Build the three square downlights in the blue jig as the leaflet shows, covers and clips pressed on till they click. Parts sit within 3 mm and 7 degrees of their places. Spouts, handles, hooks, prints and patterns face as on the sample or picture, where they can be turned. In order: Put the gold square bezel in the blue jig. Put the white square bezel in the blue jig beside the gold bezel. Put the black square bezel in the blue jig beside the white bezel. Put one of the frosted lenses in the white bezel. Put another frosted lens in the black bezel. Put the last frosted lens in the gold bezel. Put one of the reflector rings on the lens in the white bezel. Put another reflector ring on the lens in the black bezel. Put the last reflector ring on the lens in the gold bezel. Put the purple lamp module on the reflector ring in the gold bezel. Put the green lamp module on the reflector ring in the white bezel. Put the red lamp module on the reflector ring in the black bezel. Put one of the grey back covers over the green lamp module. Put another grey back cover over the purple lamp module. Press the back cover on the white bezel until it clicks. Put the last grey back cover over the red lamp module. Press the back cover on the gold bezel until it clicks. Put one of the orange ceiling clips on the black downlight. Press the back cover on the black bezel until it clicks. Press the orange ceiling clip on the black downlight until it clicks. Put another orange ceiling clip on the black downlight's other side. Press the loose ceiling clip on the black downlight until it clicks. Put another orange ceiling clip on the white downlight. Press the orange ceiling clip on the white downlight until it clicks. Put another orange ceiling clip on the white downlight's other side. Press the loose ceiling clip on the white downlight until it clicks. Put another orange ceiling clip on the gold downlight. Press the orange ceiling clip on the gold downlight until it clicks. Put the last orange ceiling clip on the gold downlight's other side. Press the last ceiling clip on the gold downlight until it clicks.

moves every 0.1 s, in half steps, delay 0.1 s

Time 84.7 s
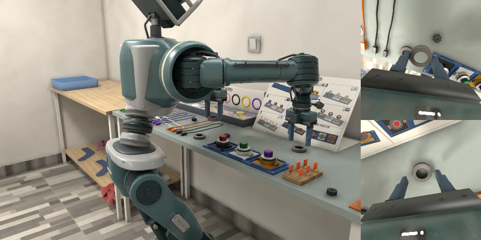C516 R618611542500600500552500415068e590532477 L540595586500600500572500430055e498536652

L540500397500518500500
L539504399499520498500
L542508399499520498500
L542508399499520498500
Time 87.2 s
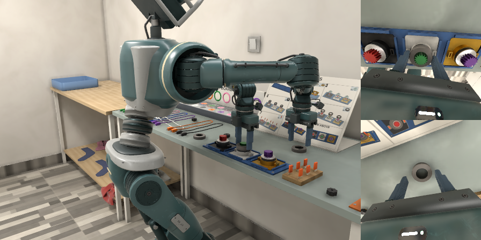C516 R618611542500600500552500415068e590532477 L562608532500600500544500410055e537545603

R501526494 L500508500
R501532494 L500508500
R499528498 L500506500
R500516500 L500504500
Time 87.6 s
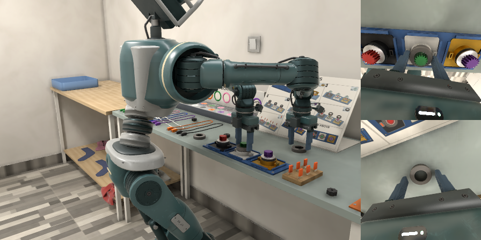C516 R618616541500600500552500415068e590534477 L562609532500600500545500410055e537545603

hold
hold
hold
R500500500501500502482 L500504500500500500510
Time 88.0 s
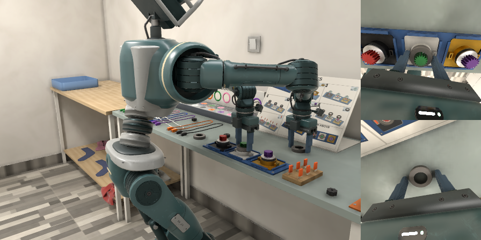C516 R618618541500600500552500415068e590535477 L562609532500600500545500410055e537545602

L500504500500500500508
R500500500500500500500
hold
hold
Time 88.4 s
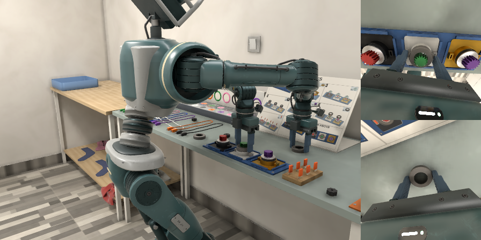C516 R618618541500600500552500415055e590536477 L562610532500600500545500410063e537546602

R500500500500500500494
L500492500
L500478500
L500474500
L500484500
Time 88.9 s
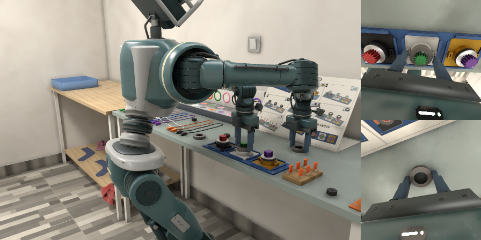C516 R618618541500600500552500415055e590535477 L562608532500600500545500410063e537545603

L500496500500500500473
L500502500
hold
L500504500
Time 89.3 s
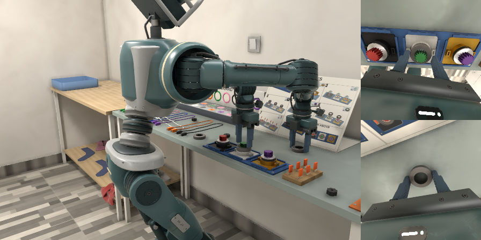C516 R618618541500600500552500415055e590536477 L562606532500600500545500410050e537544603

L500504500
L500504500
L500508500
L500516500
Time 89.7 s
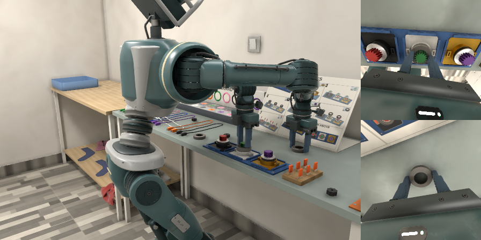C516 R618618541500600500552500415055e590536477 L562606532500600500545500410036e537544603

L500522500
L500532500
L501536502
hold
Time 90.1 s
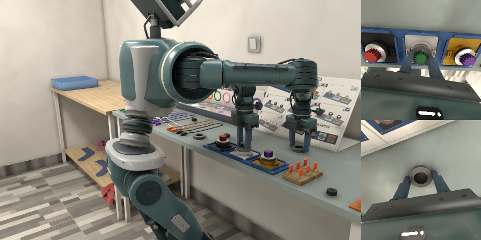C516 R617617541500600500552500415055e590535477 L562607532501600500545499410036e537544603

R503498500 L501526502
R503488500e501486502 L501508502
R502470499 L501488502
R496450495 L501470502
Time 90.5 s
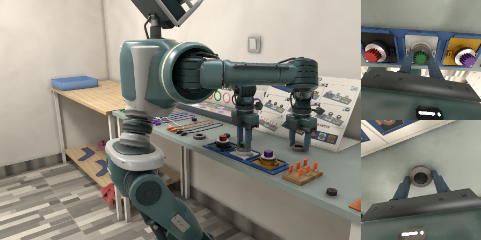C516 R618616541500600500552500415055e590534477 L562607532500600500544500410036e537544603

R478438482 L494456508500500500533
R454440460500496500500 L482456525
R435452445 L468464549
R424462435498496501500 L451474573
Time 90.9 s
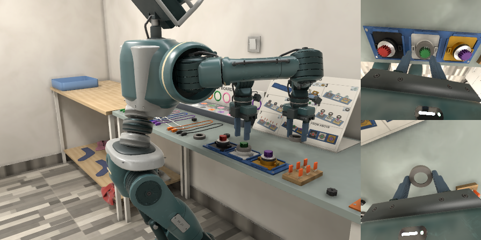C516 R611603536500600501554500416055e590527469 L559599536500600500544500410050e537540606

R419472432498494501500 L440482588
R416480429498494501500e471482420 L437490593
R416492429498494501500 L437496593
R416504429498494501500 L435500594
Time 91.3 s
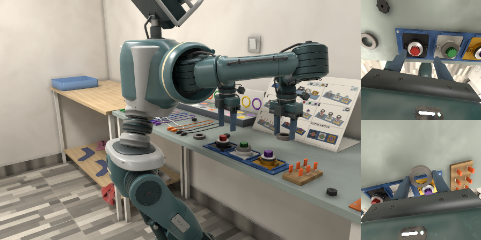C516 R594598521501600500557500418055e585523451 L547595554501600500545499410069e528538624

R427516439 L435506594
R444526453500498500500 L437514593
R466524471 L440528591
R487514487498498501500 L440544588
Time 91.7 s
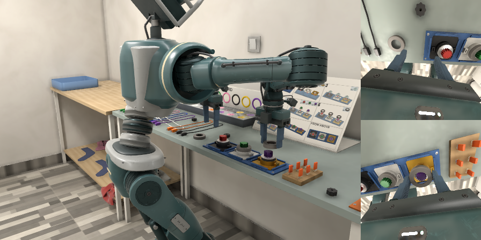C516 R580601509500600500559500419055e578525438 L533597574501600500545499410069e511537643

R497506497 L449552573
L463552553
L478540531
L490522513501500502500
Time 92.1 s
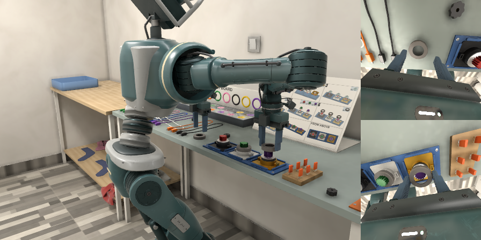C516 R579602508500600500559500420055e578526437 L523608588501600500545500410069e491541654

L500508503
hold
L500502500
hold
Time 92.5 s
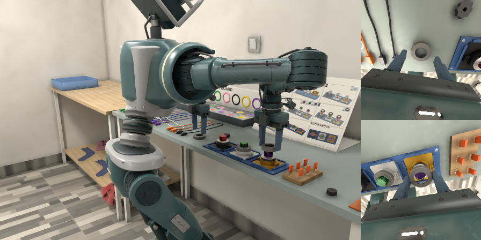C516 R579602508500600500559500420055e578526437 L523610589500600500545500410069e489543655

hold
R496504501
R493508501
R496516501
R498524501
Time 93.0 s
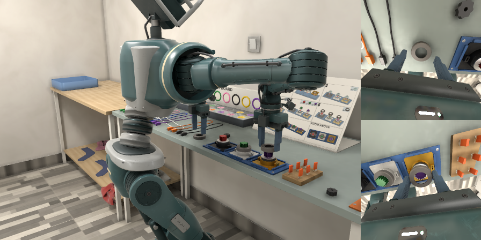C516 R578603509500600500560500420055e578526437 L522610589500600500545500410069e489543655

R500526500
R500522500
R500516500
R500510500
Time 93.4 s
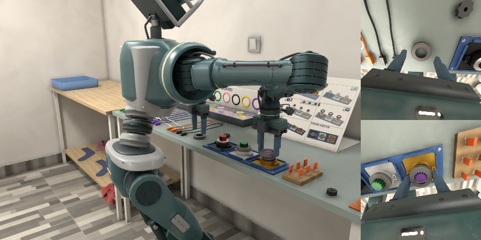C516 R578608509500600500560500420055e579528438 L523610589500600500545500410069e489543655

R500506500
R502504499 L500502500
R502504499 L501512502
R502508499 L501526502
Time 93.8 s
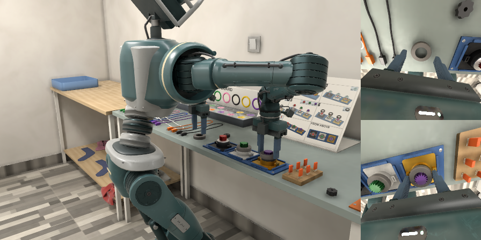C516 R578609509500600500560500420055e579529438 L522610589500600500545500410069e489543655

R500510500 L503530500
R500512500 L500528500
L500518500
hold
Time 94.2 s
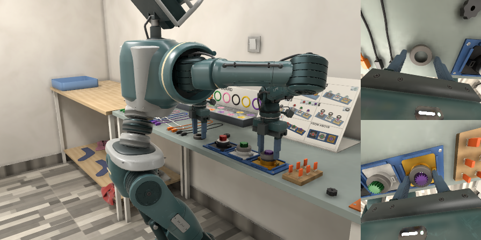C516 R578610509501600499559499420055e579529439 L523615589500600500545500410069e489546654

hold
hold
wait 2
L503498500
hold
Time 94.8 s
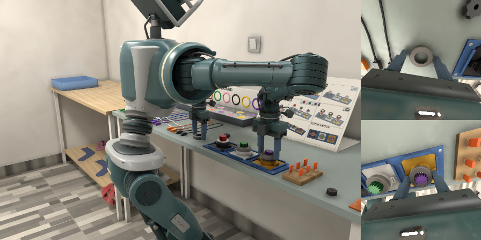C516 R578610509501600499559499420055e579529439 L523616589500600500545500410069e489546654

hold
hold
R499492498e497488497
R499474498e494482489
R500460500
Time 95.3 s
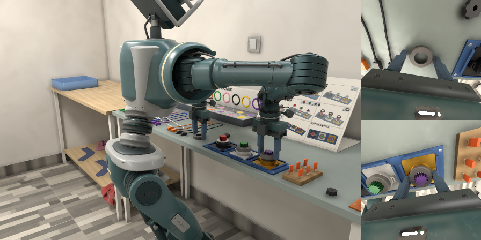C516 R578610508500600499560499420055e579528439 L523616589500600500545500411069e489546654

R500462500
R500476500
R500490500500500500500
hold
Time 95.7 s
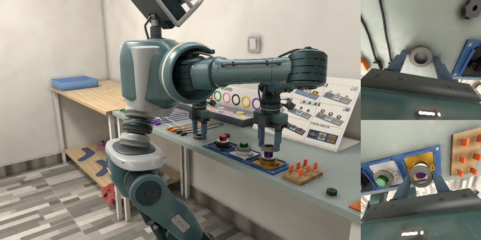C516 R578603508500600500559500420055e578526437 L523616589500600500545500410069e489546654

hold
hold
L500500500500500500481
hold
L500492500
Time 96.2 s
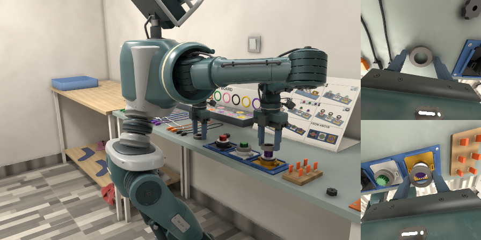C516 R578602508500600500559500420055e578525437 L523616589500600500545500410065e489546654

L500480500
L500470500
L500462500498500501494
L505452493
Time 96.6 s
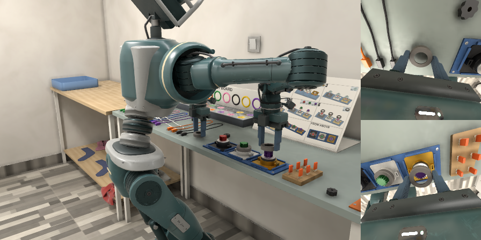C516 R578602508500600500559500420055e578526437 L523612589500600500545500410055e489544655

L510444487e520468496
L512452480
L514468479
L508484488
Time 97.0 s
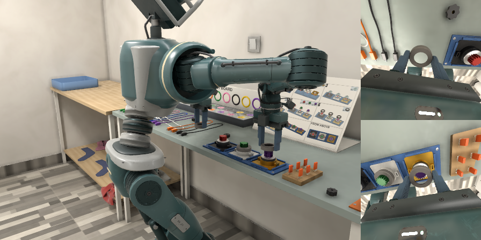C516 R578602508500600500559500420055e578525437 L525601587500600500544500410055e492538654

hold
L500500500
hold
hold
hold
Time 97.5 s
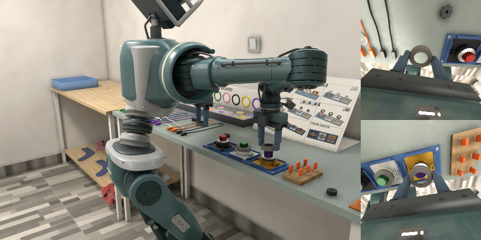C516 R578602508500600500559500420055e578525437 L526599585500600500544500410055e494538653

hold
L499502498
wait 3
R498504501
R497510500
